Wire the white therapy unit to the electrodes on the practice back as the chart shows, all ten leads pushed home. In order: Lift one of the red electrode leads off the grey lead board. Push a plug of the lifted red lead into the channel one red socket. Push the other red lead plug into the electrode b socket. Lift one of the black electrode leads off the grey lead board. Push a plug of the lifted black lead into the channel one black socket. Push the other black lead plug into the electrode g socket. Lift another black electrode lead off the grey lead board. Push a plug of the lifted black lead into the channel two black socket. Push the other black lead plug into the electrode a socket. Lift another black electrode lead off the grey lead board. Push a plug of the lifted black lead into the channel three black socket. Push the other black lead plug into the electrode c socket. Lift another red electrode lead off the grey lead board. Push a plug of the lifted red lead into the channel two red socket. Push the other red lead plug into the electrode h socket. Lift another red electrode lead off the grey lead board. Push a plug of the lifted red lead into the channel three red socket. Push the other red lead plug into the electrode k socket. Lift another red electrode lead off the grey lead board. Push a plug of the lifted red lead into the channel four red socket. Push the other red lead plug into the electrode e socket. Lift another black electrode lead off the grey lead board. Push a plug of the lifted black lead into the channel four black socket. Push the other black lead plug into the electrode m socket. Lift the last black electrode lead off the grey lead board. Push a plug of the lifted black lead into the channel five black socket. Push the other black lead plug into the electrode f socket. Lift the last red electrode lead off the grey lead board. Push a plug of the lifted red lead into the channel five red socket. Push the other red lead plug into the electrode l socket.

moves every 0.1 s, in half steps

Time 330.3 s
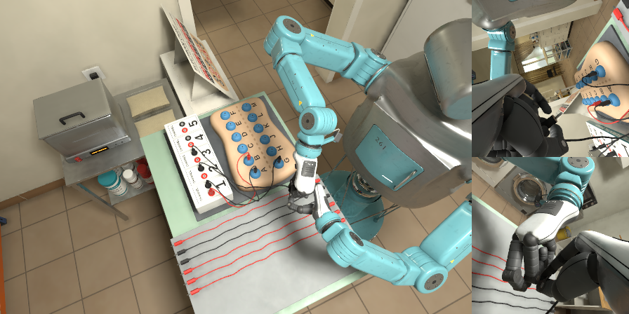C564 R533693317471596500498499400000t515535624i516556626m506544564e529644412 L533699319421545542457509410016t518475608i517434608m506456566e618712266

Rm500501498 Lt496514505i497483504m500500506
Lt497516511i498482512m500500506
Lt499516515i499486517m500501505
Li500492512
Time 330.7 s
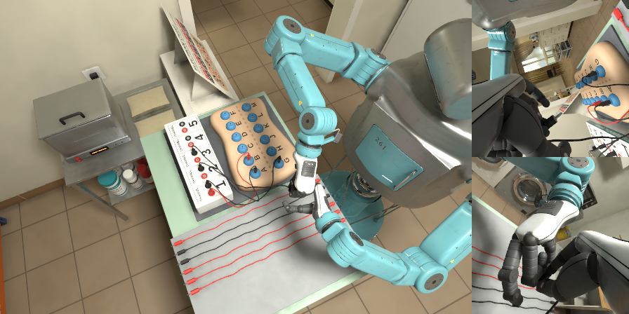C564 R533693317471596500498499400000t515535624i516556626m506545563e529644412 L533699319421545542457509410046t515495621i515412623m506456573e618712266

Lt502505506i500496506
Lt501500501i500498501m500500501
Lt500500501
L502500499t499501500
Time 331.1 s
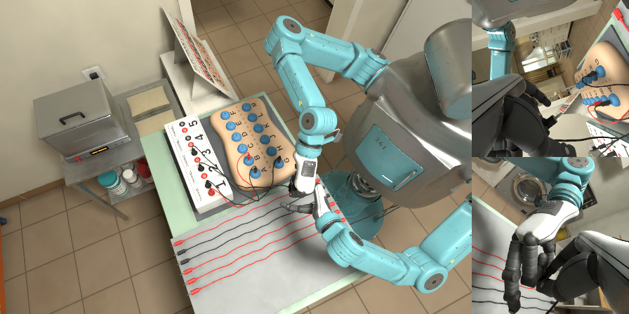C564 R533693317471596500498499400000t515535624i516556626m506545563e529644412 L533699319421545542457509410049t516497625i515409625m506456574e618712266

L507496495
R498500501 L514492493
R496498508 L525486487
R491496518 L536482481499500498500
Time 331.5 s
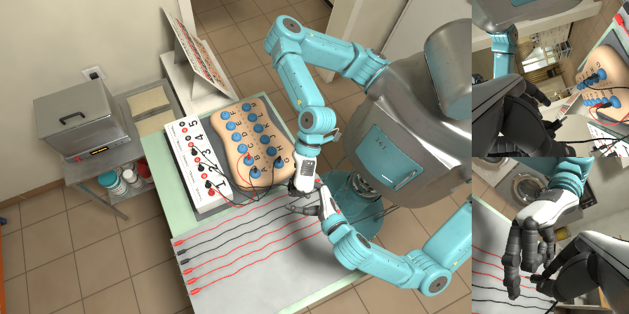C564 R532693318471596500498499400000t515535624i516556626m506545563e529644413 L537697317421545542458509410050t515498624i515409625m506456574e620712265

R482492534 L542486481500496494500
R475492549499496503500 L545498482498492488500
R470502559498486505500 L545514489497488480500
R467514564496478508500 L544528491499484473500
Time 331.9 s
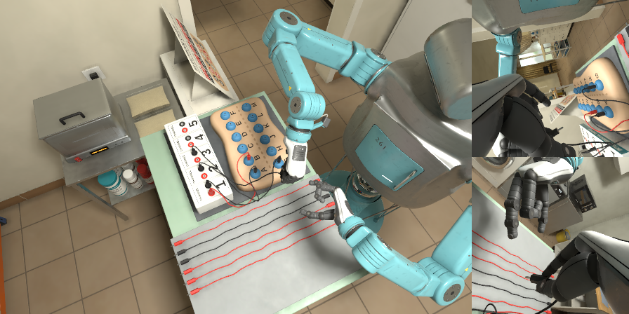C564 R527693329469595496505497400000t515535624i516556626m506545563e529648424 L547698313424555535465512407050t515498624i515409625m506456574e626713259

R466524567495472510500 L544534493498482469500
R467530569494468513500e514544588 L544536493497480467500
R465532569493466515500 L544536493497480467500
R465532569493466515500 L544536493497480467500
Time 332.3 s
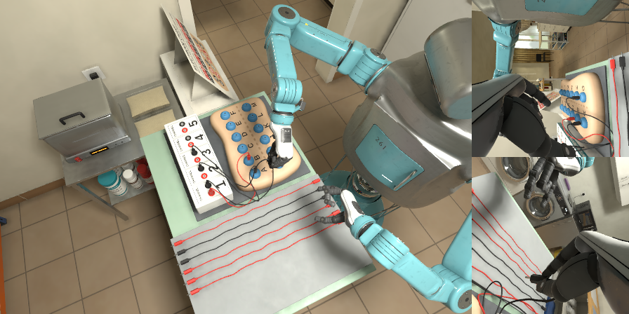C564 R519699343462591483529494404000t515535624i516556626m506545563e531658443 L557707311435572523483516403050t515498624i515409625m506456574e634713255

R465534569493466515500 L544536493497480467500
R465532569493466515500 L544538493497480467500
R465532569493466515500 L544538491497480467500
R465532569493464515500 L542538492497480467500
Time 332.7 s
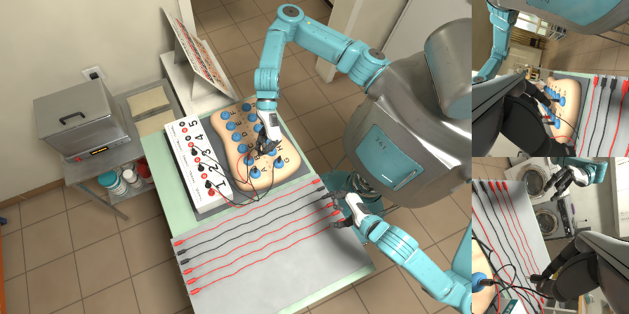C564 R512705357459585467552493415000t515535624i516556626m506545563e538668458 L567715309451586513503516401050t515498624i515409625m506456574e641713252

R462534568494466513500 L542536492497480467500
R460538569496470512500 L542538492497480467500
R461546571497480510500 L542538492497480467500
R463552570498488507500 L542538492497480467500
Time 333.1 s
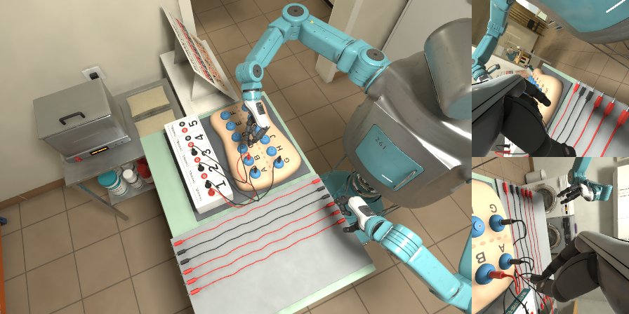C564 R504714372459580457567494426000t515535624i516556626m506545563e545673466 L576724307472596505521511403050t515498624i515409625m506456574e646712250

R467556562 L544538491497480467500
R473558550 L542540492498480469500
R483556531 L538544493498480471500
R493552515 L532550493498484475500
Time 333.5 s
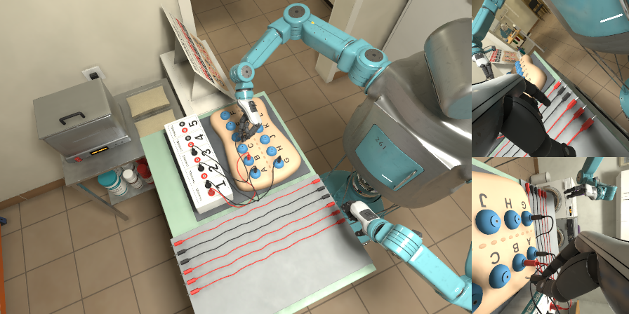C564 R499726381459580456568495427000t515535624i516556626m506545563e548675469 L586733305493600500537503407050t515498624i515409625m506456574e651713249

R498540505500500500500 L523560494498490482500
R498526501 L513566495499494490500
R500514500 L506554498
L502536499
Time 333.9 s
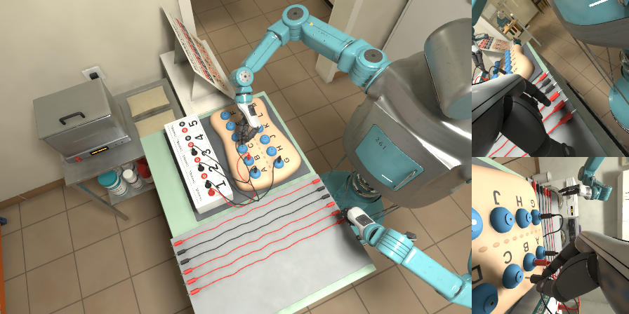C564 R499731382459580456568494427000t515535624i516556626m506545563e547676468 L589745304500600500540500408050t515498624i515409625m506456574e656716250

L500518500500500500500
hold
hold
hold
R501504496505500502500 L499524503
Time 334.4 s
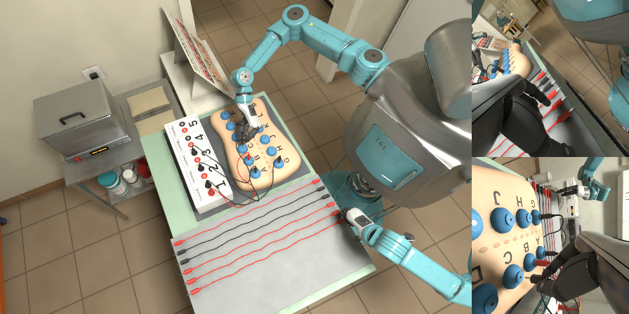C564 R499731382459580456568495427000t515535624i516556626m506545563e547676468 L589746304500600499540500408050t515498624i515409625m506456574e656717250

R500510494510500505500 L499548504502500499500
R501510496 L499550504
R502508499 L501538502
R501508502 L500524500
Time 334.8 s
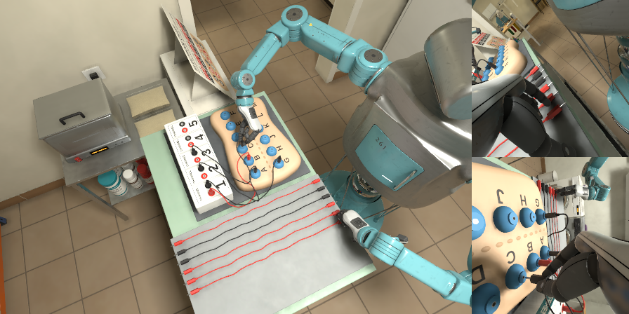C564 R499733381458581459568499427000t515535624i516556626m506545563e546676467 L588756305500600500540500408050t515498624i515409625m506456574e658720252

R500508500 L501512497
R500506500 L504504488
L509502478
L513500470
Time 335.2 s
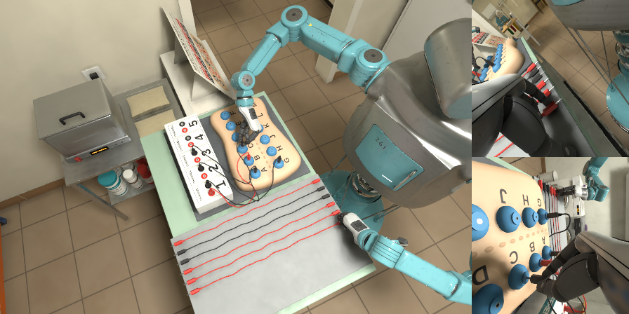C564 R499734381458581459568499427000t515535624i516556626m506545563e546676467 L589757303500600500540500408050t515498624i515409625m506456574e661720252

L512498473
L506496485
L500492500
hold
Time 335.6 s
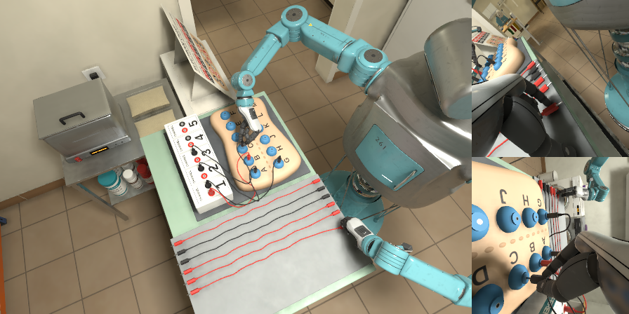C564 R499734381458581459568499427000t515535624i516556626m506545563e546676467 L591756299500600500540500408050t515498624i515409625m506456574e663718251

hold
hold
R500508500t505531486i506471485 L497500516500510500500t500496497i500507492
R498516501497500499500t505532485i506469484 L493498530500522500500t501491490i501512483
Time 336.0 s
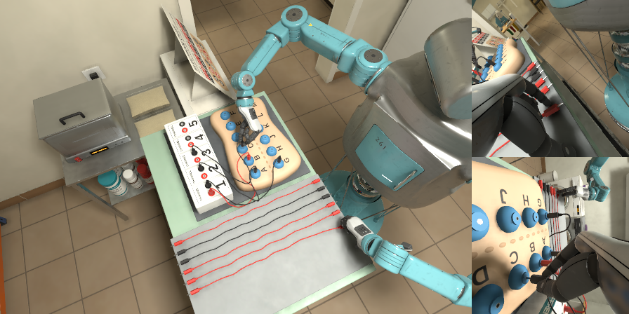C564 R499734381458581459568499427000t515535624i516556626m506545563e546677467 L591756301500600500538500407049t515497624i515411624m506456574e662719251

R498520501t505533484i506469483 L491498535500526500500t501487483i501512483
R496520501 L492502532500526500500i501509489
R497522503 L494510519500516500500t500490490i501510497
R497526503 L498520507t501490496i502511500
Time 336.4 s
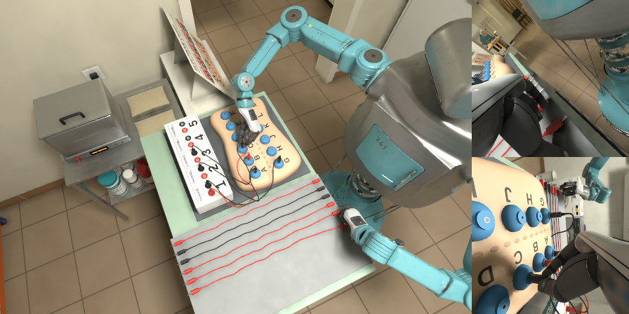C564 R499737381458580458568498427000t514537624i516557626m506545563e546677467 L589757307500600500522500402028t516484608i516426608m506456574e654721253

Rt507531486 L498526501t501490499i501505500
Rt505531485i506467482 L500524500t501492500i501505500
R499510498 L497518499t499500499i500503498m500500499
R499504498 L497510499t499505500i500502500m500500501
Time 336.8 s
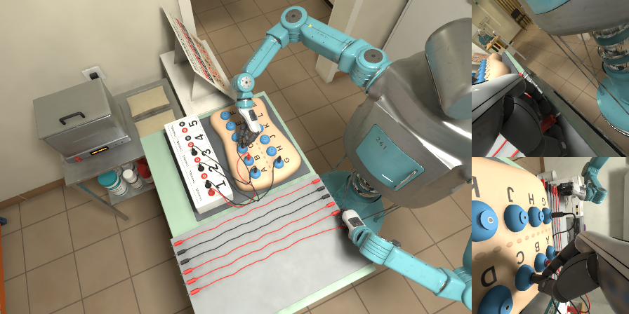C564 R499737381458580458568498427000t513537624i516557626m506545563e546677467 L590761307500600500522500402014t517474607i518434607m506456574e655722254

R499504498 L498504501t500501500m500500501
R499504498 Lt501498500i500500501m500500501
Lt501496500
Lt500498499i500502499
